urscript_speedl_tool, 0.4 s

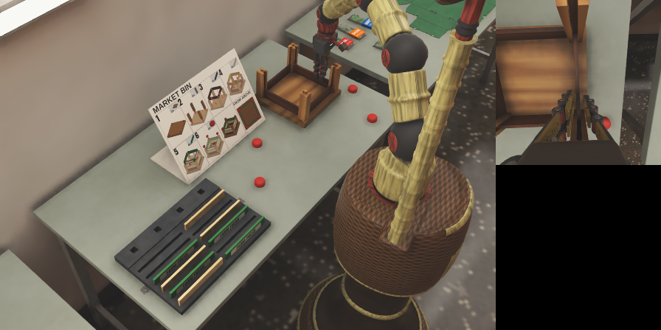R 286 1405 1737, 0 100 1, 63 -1 78, 20. Base. Camera 2306, 0 75 67, 100 0 0

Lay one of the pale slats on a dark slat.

speedl(in_tool([-0.002, -0.005, -0.192, 0.00, 0.00, 0.00]), a=5)
rq_move(217)
set_base([0.000, 0.000, 0.000])
